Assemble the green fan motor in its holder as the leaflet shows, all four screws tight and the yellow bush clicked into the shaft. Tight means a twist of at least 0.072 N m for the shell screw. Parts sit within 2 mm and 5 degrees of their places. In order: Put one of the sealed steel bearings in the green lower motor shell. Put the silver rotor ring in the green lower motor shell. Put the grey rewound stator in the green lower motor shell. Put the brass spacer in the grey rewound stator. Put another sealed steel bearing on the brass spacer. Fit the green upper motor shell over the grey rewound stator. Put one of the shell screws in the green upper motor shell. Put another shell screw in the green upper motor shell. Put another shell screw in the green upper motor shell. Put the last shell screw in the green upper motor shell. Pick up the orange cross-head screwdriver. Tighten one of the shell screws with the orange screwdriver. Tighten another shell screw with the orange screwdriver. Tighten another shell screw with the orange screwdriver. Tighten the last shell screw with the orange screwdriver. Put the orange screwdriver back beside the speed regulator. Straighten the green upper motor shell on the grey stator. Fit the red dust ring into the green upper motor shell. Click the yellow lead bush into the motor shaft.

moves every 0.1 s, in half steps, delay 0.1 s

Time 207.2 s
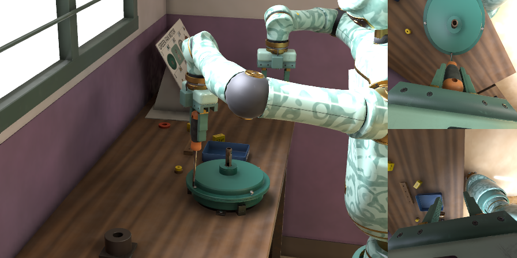C522 R563658713500600500600500497052e618612759 L505654616500600500551500414032e528602548

L501498501501376501500
L500498503501378501500
L500496503503376503500
L499496501503378503500
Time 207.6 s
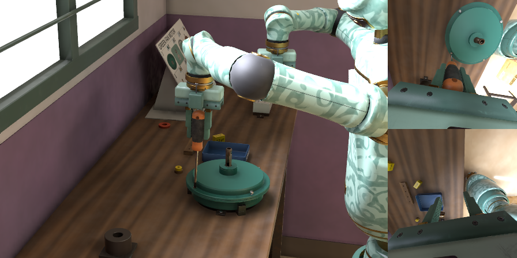C522 R563658713500600500600500497052e618612759 L505654617500600500599500487032e531593550

L499498501503378503500e518454516
L497498500501378501500
L497498500501378501500e512474511
L499498499503376503500e503492505
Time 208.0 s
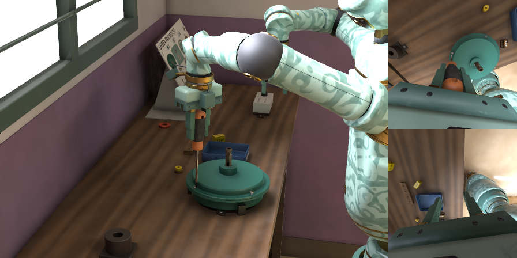C522 R563658713500600500600500497052e618612759 L505654617500600500572500569032e534584553

L497502497503380503500e500500500
L497506497503392503500e500502497
L499510499501410501500e497506500
L500508500503440503500
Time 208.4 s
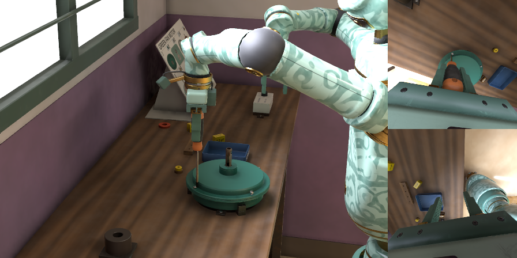C522 R563658713500600500600500497052e618612759 L504655617500600500495500600032e534583554

hold
L500504503503528500500
L500504503501572499500
L502504504501602499500
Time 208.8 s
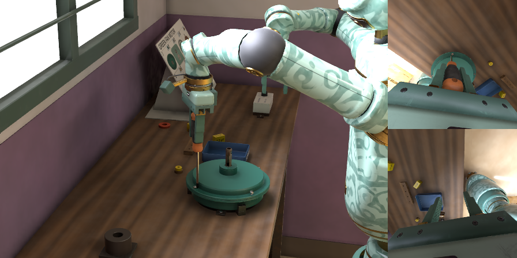C522 R563658713500600500600500497052e618613759 L504656617500600499477501597032e534584554

L503504503501608499500
L503504503501574499500
L501504501501530501500
hold
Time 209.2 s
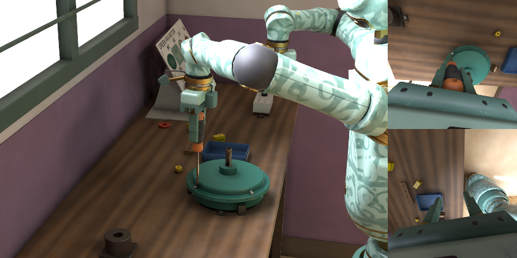C522 R563658713500600500600500497052e618613759 L504656617500600499540500592032e531590552

hold
L500504500501530499500
L500504500501560499500
L503504500501592499500
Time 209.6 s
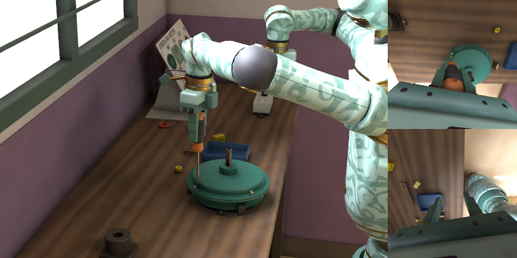C522 R563658713500600500600500497052e618613759 L505656618500600499548500587032e531591551

L504504498500604500500
L501504499500572500500
L500504500500532500500
hold
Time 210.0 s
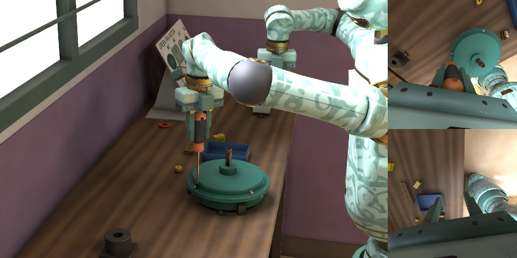C522 R563658713500600500600500497052e618613759 L505656617500600500590500545032e529597550

hold
L500504497500528500500
L500504497500560500500
L501506496500590500500
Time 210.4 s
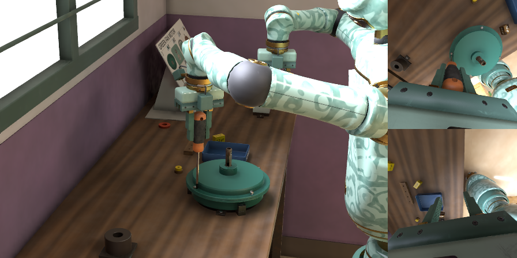C522 R563658713500600500600500497052e618613759 L505656617501600500594499535032e529598550

L501506496499604501500
L500506497499574501500
L499506499499532501500
hold
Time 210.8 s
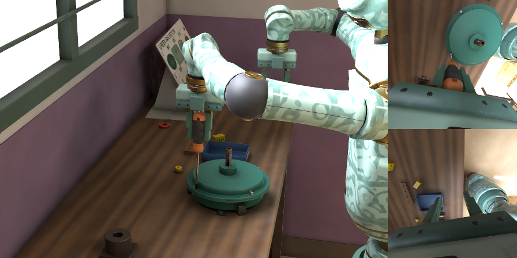C522 R563658713500600500600500497052e618613759 L506655617501600500597499477032e528604549

hold
L499506499500522500500
L497506497500546500500
L498506496500580500500
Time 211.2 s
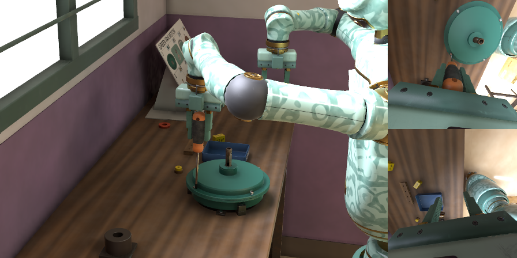C522 R563658713500600500600500497052e618613759 L506656617501600500595499469032e528605549

L498506496500600500500
L497506497501574501500
L499506499501530501500
hold
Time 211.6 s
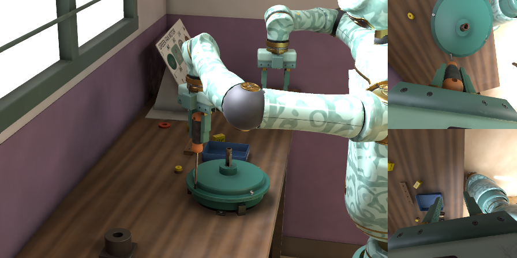C522 R563658713500600500600500497052e618613759 L506656616501600499564499423032e527610549

hold
L499506499501530501500
L499506499500562500500
L497506500500592500500
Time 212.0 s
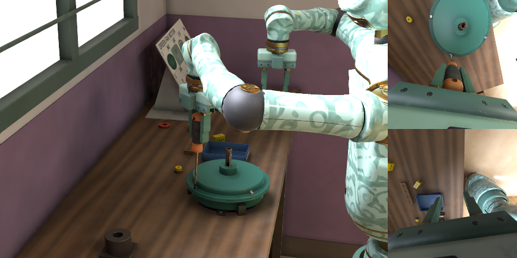C522 R563658713500600500600500497052e618613759 L506656616500600499557499418032e527610549

L497506500501604499500
L497506500503572500500
L499506501503530500500
hold
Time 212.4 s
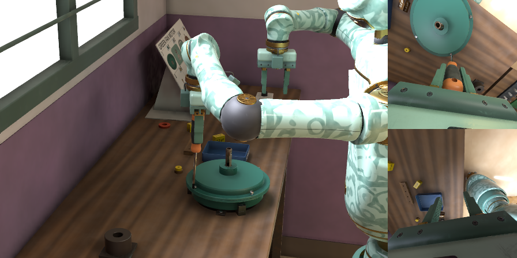C522 R563658713500600500600500497052e618613759 L505656616500600499500499400032e526616549

hold
L500506500503520500500
L500506500503542500500
L499506501501578499500
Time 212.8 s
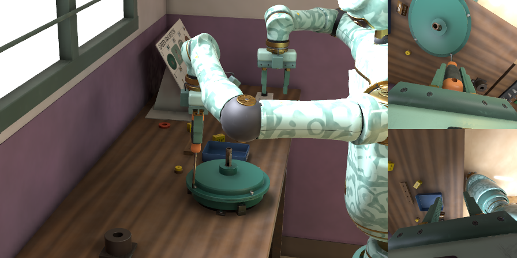C522 R563658713500600500600500497052e618613759 L505656616500600499493499400032e526616550

L497506503501600499500e499546510
L497506503501572499500
L500506503504530498500
hold
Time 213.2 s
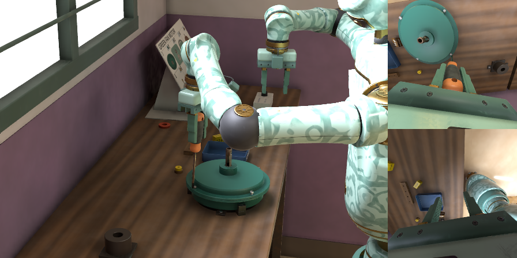C522 R563658713500600500600500497052e618612759 L504656616499600498443498418032e526622551

hold
L500506503504518498500
L500506503503538497500e501508496
L500506503503574497500e500504497
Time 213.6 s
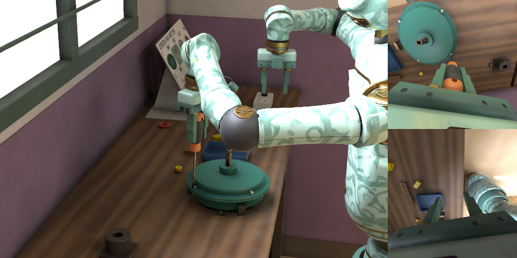C522 R563658713500600500600500497052e618612759 L504656616499600498438498422032e526622551

L500506503501598496500e501506499
L500506503501574496500
L501506501503532497500
hold
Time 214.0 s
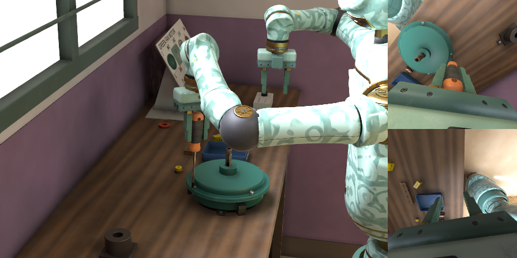C522 R563658713500600500600500497052e618612759 L504656616499600499407499464032e526622552

hold
L503506503503518497500e499504501
L502506504500532497500e500498497
L503506503503526497500
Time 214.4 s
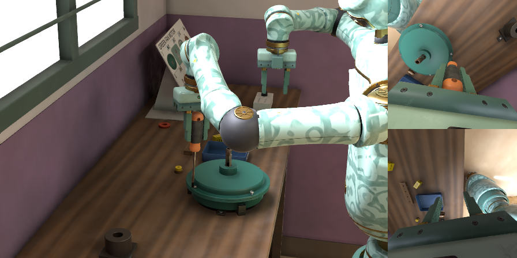C522 R563658713500600500600500497052e618612759 L504656616499600499405499470032e526622551

hold
L501506499501504499500
hold
L501504501500494497500
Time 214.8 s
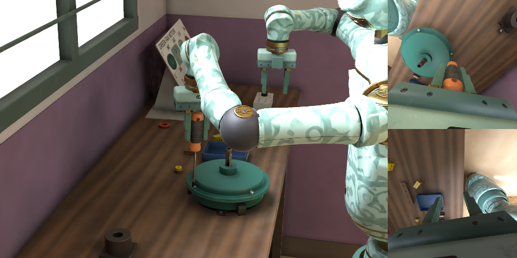C522 R563658713500600500600500497052e618612759 L504656616499600500402499481032e526622551

L503498500501452499500
L504492496503406500500
L504490496503382500500
L505492497501378501500
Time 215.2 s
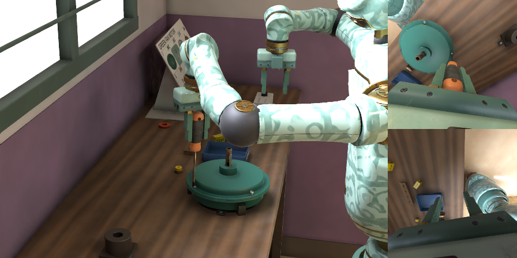C522 R563658713500600500600500497052e618613759 L504655616500600500414500449032e526618550

L504496498500376503500
L504498498501376501500
L504498498501378501500
L503498500501378501500
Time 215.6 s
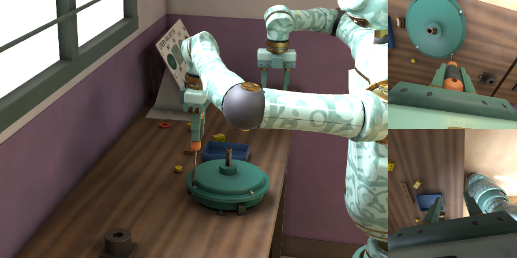C522 R563658713500600500600500497052e618612759 L505654616500600500486500401032e527608548

L503498503501378501500
L503498503501378501500
L503498503501378501500
L500498503503380503500
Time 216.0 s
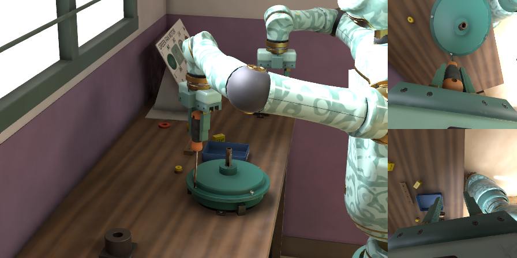C522 R563658713500600500600500497052e618612759 L505654617500600500570500428032e529599548

L500498503503378503500
L500498503501378501500
L499496501503380500500
L497496500503378503500e518454516
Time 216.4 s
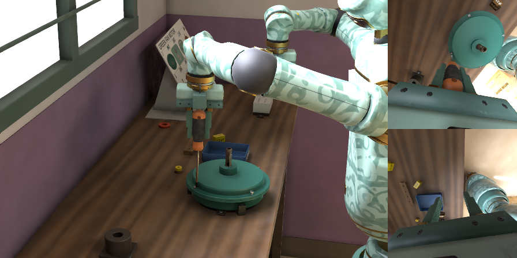C522 R563658713500600500600500497052e618612759 L505655617500600500600500510032e531590551

L496498499503378503500
L497498500501378501500e514470515
L499500499501380501500e505490507
L497502497503380503500e497506497
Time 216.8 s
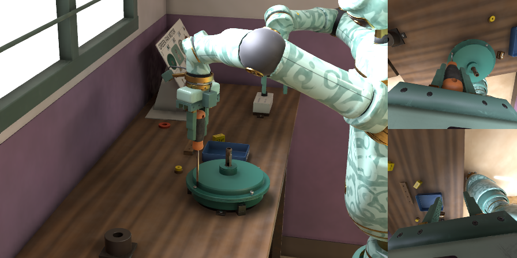C522 R563658713500600500600500497052e618612759 L505654618500600500555500583032e535582554

L499506499503390503500e494512495
L499510499503408503500
L497512500503440503500e497506497
Le494514492
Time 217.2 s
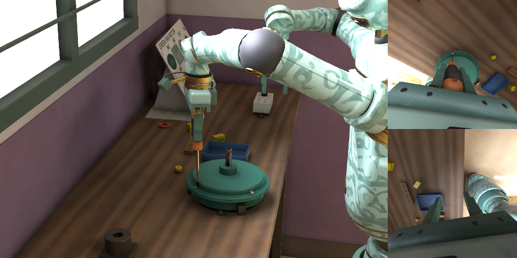C522 R563657713500600500600500497052e618612759 L504655617500600499480501598032e535582554

L499510501503522500500e488528487
L500508503503562500500e485536484
L503504505503596500500e483542483
L503504505501608499500
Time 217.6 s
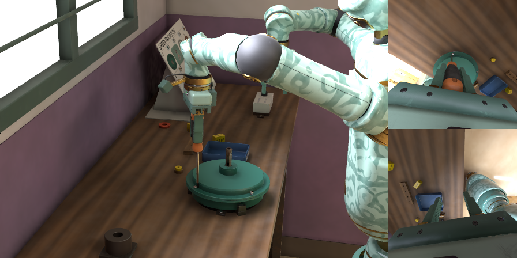C522 R563658713500600500600500497052e618613759 L504656617500600499488501599032e533586553

L503504503501574499500
hold
hold
L500504500
